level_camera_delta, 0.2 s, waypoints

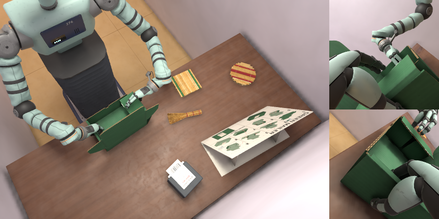R -299 1238 369, 0 100 0, 84 0 54, 15, tips 13 25 104, 18 52 105, 3 53 105. L -118 1188 505, -47 78 -42, 58 63 52, 77, tips 13 7 104, 17 -82 106, 4 -84 105. Base. Camera 2051, 3 93 37, 100 -3 0

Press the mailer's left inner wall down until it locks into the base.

R500500500500500500486t501511497i499493498m500496498 L489507494512501486493t500491501i500500500m500501501 B500500500
